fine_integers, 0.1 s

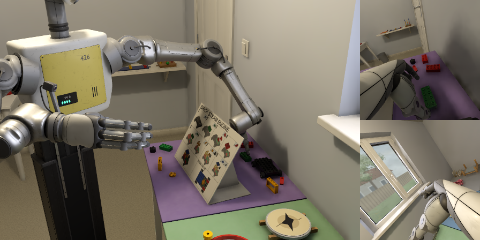R 636 -119 555, 22 94 -25, 97 -18 17, 104, tips 9 -10 133, 25 112 135, 7 113 135, -11 113 131. L 305 704 65, 13 32 -94, 93 -36 1, 55, tips 11 -2 134, 16 -100 135, 7 -47 80, -11 -44 71. Base. Camera 1247 -518 879, -69 60 -40, 67 74 -4
63570,-11899,55488,-14968,-14201,-13308,10370,876,-995,13308,2490,11223,13492,653,11267,13535,-1139,11307,13135,30550,70401,6514,-24091,-16471,-4325,5479,1071,-232,13371,1582,-9977,13533,661,-4686,8038,-1054,-4361,7128,0,0,0

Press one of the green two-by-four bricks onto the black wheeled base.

63555,-11911,55496,-14956,-14197,-13324,10370,877,-993,13308,2491,11222,13493,654,11266,13535,-1140,11305,13136,30851,70925,4992,-24097,-16471,-4320,4780,1170,-732,13371,1582,-9477,13533,661,-4725,8042,-1102,-4360,7131,2,-2,2
